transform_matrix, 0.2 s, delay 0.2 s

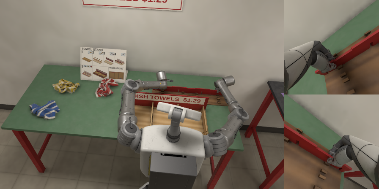R 849 -424 60, 0 0 -100, 100 0 0, 3, tips 17 40 135, 24 60 135, 6 60 136, -12 60 132. L 848 56 59, 0 0 -100, -100 0 0, 3, tips 17 -40 135, 24 -59 136, 7 -60 135, -11 -59 132. Base. Camera -608 98 1363, 71 6 -70, 10 -99 1
right matrix: -0.001 1.000 -0.001 0.849 1.000 0.001 -0.002 -0.424 -0.002 -0.001 -1.000 0.060; gripper: 0.003; thumb: 0.017 0.040 0.135; index: 0.024 0.060 0.135; middle: 0.006 0.060 0.136; ring: -0.012 0.060 0.132
left matrix: 0.005 -1.000 0.002 0.848 -1.000 -0.005 0.005 0.056 -0.005 -0.002 -1.000 0.059; gripper: 0.003; thumb: 0.017 -0.040 0.135; index: 0.024 -0.059 0.136; middle: 0.007 -0.060 0.135; ring: -0.011 -0.059 0.132
base: 0.000 0.000 0.000

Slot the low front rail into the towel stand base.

right matrix: 0.002 1.000 0.001 0.849 1.000 -0.002 -0.002 -0.424 -0.002 0.001 -1.000 0.098; gripper: 0.000; thumb: 0.018 0.057 0.129; index: 0.023 0.053 0.132; middle: 0.006 0.055 0.134; ring: -0.011 0.056 0.130
left matrix: 0.006 -1.000 0.003 0.848 -1.000 -0.006 0.005 0.056 -0.004 -0.003 -1.000 0.097; gripper: 0.000; thumb: 0.019 -0.058 0.129; index: 0.023 -0.050 0.132; middle: 0.006 -0.055 0.133; ring: -0.011 -0.056 0.130
